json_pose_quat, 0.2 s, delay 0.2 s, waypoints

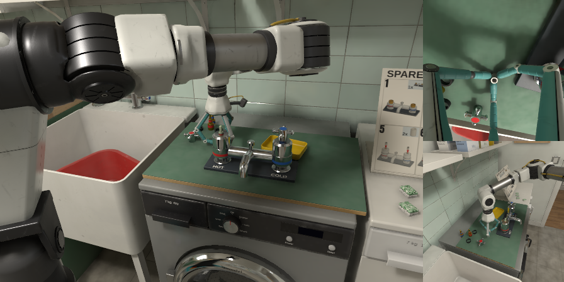R 419 -499 849, 0 0 -100, -68 74 0, 15, tips 0 -12 167, 13 8 167, -12 7 167. Base. Camera -461 -253 1383, 85 -21 -48, -27 -96 -6
{"arm": {"position": [0.419, -0.499, 0.849], "rotation": [0.001, -0.364, 0.931, -0.001], "gripper": 0.015, "thumb": [0.000, -0.012, 0.167], "index": [0.013, 0.008, 0.167], "middle": [-0.012, 0.007, 0.167]}, "base": [0.000, 0.000, 0.000]}

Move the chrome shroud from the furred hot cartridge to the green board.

{"arm": {"position": [0.416, -0.499, 0.889], "rotation": [-0.001, -0.364, 0.931, 0.001], "gripper": 0.054, "thumb": [0.000, -0.034, 0.180], "index": [0.032, 0.018, 0.185], "middle": [-0.031, 0.019, 0.185]}}
